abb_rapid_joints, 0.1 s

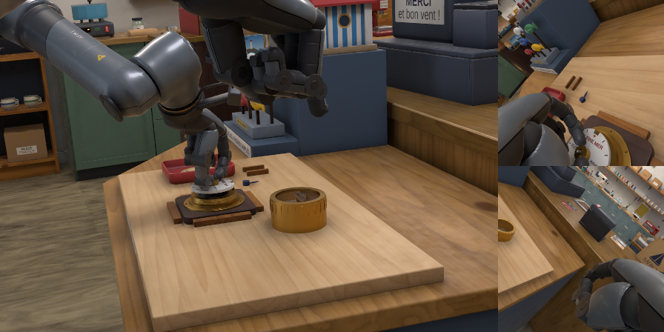R joints 59 87 -28 109 -87 74 -161, 517 -193 1085, 8 3 -100, 92 37 8, 0, tips 35 77 95, 30 110 120, 6 40 65, -13 38 60. L joints 97 79 -101 124 69 -92 128, 548 287 902, -2 0 -100, -45 -89 0, 5, tips 17 -30 107, 25 -59 109, 6 -44 74, -13 -40 65. Torso joints 538. Camera 383 -698 1195, 22 94 -26, 97 -24 -7
T_ROB_R: MoveAbsJ [59.4,87.5,-27.8,109.4,-86.8,74.0,-161.3], vmax, fine, tool0;
T_ROB_R: g_MoveTo 0.0;
T_ROB_R: Set_thumb [35.3,77.0,94.6];
T_ROB_R: Set_index [29.5,109.9,120.3];
T_ROB_R: Set_middle [5.6,40.2,64.8];
T_ROB_R: Set_ring [-13.0,37.9,59.8];
T_ROB_L: MoveAbsJ [96.6,79.4,-101.0,124.3,68.5,-91.6,128.0], vmax, fine, tool0;
T_ROB_L: g_MoveTo 5.0;
T_ROB_L: Set_thumb [17.5,-30.0,107.1];
T_ROB_L: Set_index [25.1,-59.3,108.8];
T_ROB_L: Set_middle [5.6,-43.8,73.8];
T_ROB_L: Set_ring [-13.1,-40.4,65.4];
Set_torso [538.3];

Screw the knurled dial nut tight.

T_ROB_R: Set_thumb [35.3,77.0,94.5];
T_ROB_R: Set_index [29.9,109.9,120.3];
T_ROB_R: Set_middle [5.6,40.3,64.7];
T_ROB_R: Set_ring [-12.5,37.3,60.4];
T_ROB_L: MoveAbsJ [94.2,87.8,-101.4,129.6,58.6,-77.6,108.2], vmax, fine, tool0;
T_ROB_L: g_MoveTo 0.0;
T_ROB_L: Set_thumb [18.2,-34.2,105.3];
T_ROB_L: Set_index [25.0,-53.7,105.8];
T_ROB_L: Set_middle [5.6,-43.8,71.0];
T_ROB_L: Set_ring [-13.2,-40.4,62.5];
